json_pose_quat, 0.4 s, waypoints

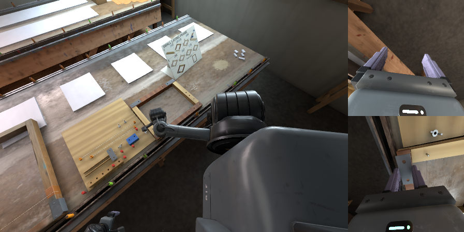R 296 -391 862, 0 0 -100, 74 -67 0, 33. L 463 128 783, 0 0 -100, 0 100 0, 94. Base. Head -83 60. Camera 168 -66 1653, 6 -49 -87, -99 -12 0
{"right": {"position": [0.296, -0.391, 0.862], "rotation": [0.000, -0.915, -0.404, -0.002], "gripper": 0.033}, "left": {"position": [0.463, 0.128, 0.783], "rotation": [0.000, 0.000, -1.000, 0.000], "gripper": 0.094}, "base": [0.000, 0.000, 0.000], "head": [-1.451, 1.052]}

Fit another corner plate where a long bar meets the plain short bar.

{"right": {"position": [0.296, -0.392, 0.858], "rotation": [0.002, -0.917, -0.400, 0.001], "gripper": 0.020}}
